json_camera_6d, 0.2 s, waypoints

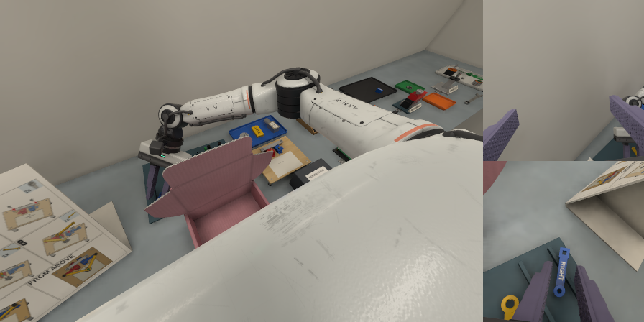R -263 111 500, -35 88 32, -93 -36 -3, 32. L -425 -57 37, 11 -61 79, 98 20 2, 128. Base. Head -30 54. Camera 510, 0 -58 -81
{"right": {"position": [-0.263, 0.111, 0.500], "rotation": [-0.087, 0.310, -0.947, -0.932, -0.361, -0.033], "gripper": 0.032}, "left": {"position": [-0.425, -0.057, 0.037], "rotation": [0.168, -0.767, -0.619, 0.980, 0.199, 0.019], "gripper": 0.128}, "base": [0.000, 0.000, 0.000], "head": [-0.530, 0.947]}

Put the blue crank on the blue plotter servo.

{"right": {"position": [-0.263, 0.116, 0.507], "rotation": [-0.087, 0.311, -0.946, -0.931, -0.363, -0.034], "gripper": 0.032}, "left": {"position": [-0.425, -0.057, 0.037], "rotation": [0.168, -0.767, -0.619, 0.980, 0.199, 0.019], "gripper": 0.128}, "base": [0.000, 0.000, 0.000], "head": [-0.530, 0.946]}
